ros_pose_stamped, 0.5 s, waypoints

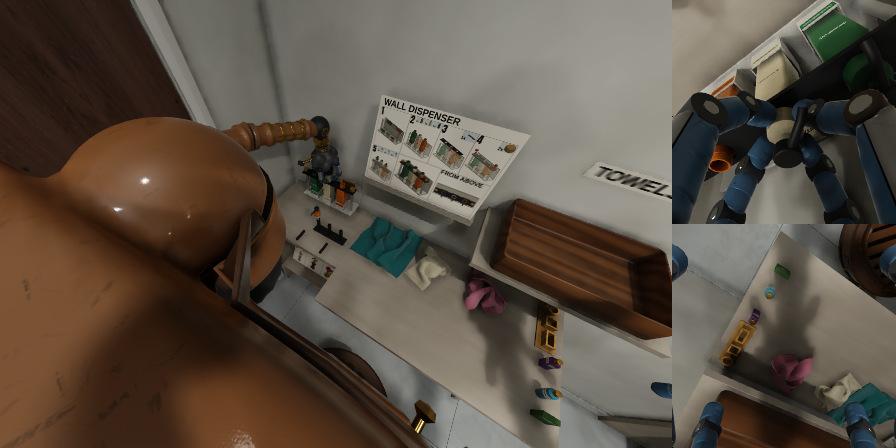R 487 -454 468, 0 0 -100, 0 100 0, 195, tips 0 -110 179, 109 0 179, 0 109 179, -109 0 179. L 654 680 198, 16 3 -99, -37 93 -3, 28, tips 0 24 178, 22 0 177, -2 -23 178, -25 2 179. Base. Head 45 53. Camera 88 53 946, 42 42 -80, 71 -70 0
right_pose: {position: {x: 0.4872, y: -0.4538, z: 0.4684}, orientation: {x: 0.000, y: -1.000, z: 0.000, w: 0.001}}
right_gripper: {position: 0.1954}
right_thumb: {thumb_x: 0.0000, thumb_y: -0.1096, thumb_z: 0.1789}
right_index: {index_x: 0.1094, index_y: -0.0001, index_z: 0.1790}
right_middle: {middle_x: 0.0001, middle_y: 0.1094, middle_z: 0.1790}
right_ring: {ring_x: -0.1094, ring_y: -0.0001, ring_z: 0.1790}
left_pose: {position: {x: 0.6536, y: 0.6796, z: 0.1981}, orientation: {x: -0.188, y: 0.979, z: -0.002, w: 0.080}}
left_gripper: {position: 0.0279}
left_thumb: {thumb_x: 0.0000, thumb_y: 0.0240, thumb_z: 0.1783}
left_index: {index_x: 0.0223, index_y: -0.0002, index_z: 0.1772}
left_middle: {middle_x: -0.0016, middle_y: -0.0235, middle_z: 0.1777}
left_ring: {ring_x: -0.0249, ring_y: 0.0015, ring_z: 0.1790}
base: {forward: 0.0000, left: 0.0000, turn_left: 0.000}
head: {pan: 0.790, tilt: 0.930}

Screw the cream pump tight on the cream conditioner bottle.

right_pose: {position: {x: 0.4872, y: -0.4537, z: 0.4683}, orientation: {x: 0.000, y: -1.000, z: 0.000, w: 0.001}}
left_pose: {position: {x: 0.6532, y: 0.6801, z: 0.1979}, orientation: {x: 0.279, y: 0.957, z: 0.039, w: 0.075}}
left_gripper: {position: 0.0129}
left_thumb: {thumb_x: 0.0000, thumb_y: 0.0144, thumb_z: 0.1737}
left_index: {index_x: 0.0113, index_y: 0.0007, index_z: 0.1722}
left_middle: {middle_x: 0.0014, middle_y: -0.0106, middle_z: 0.1718}
left_ring: {ring_x: -0.0089, ring_y: -0.0015, ring_z: 0.1700}
base: {forward: -0.0001, left: 0.0001, turn_left: 0.000}
